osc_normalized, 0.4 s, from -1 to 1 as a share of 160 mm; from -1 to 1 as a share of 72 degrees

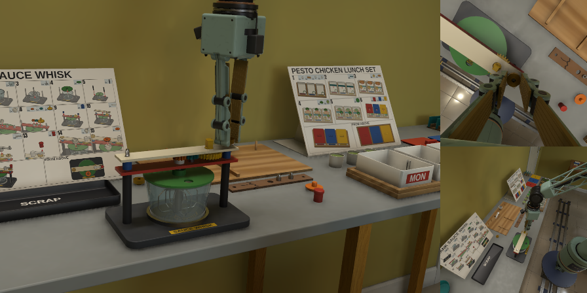R 142 -595 1047, 0 0 -100, -89 -46 0, 28. Base. Camera 651 259 1303, -48 -83 -28, -87 48 6

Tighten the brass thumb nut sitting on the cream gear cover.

[0.003, 0.004, -0.001, -0.004, 0.004, -0.458, 1.00, 0.000, 0.000, 0.000]
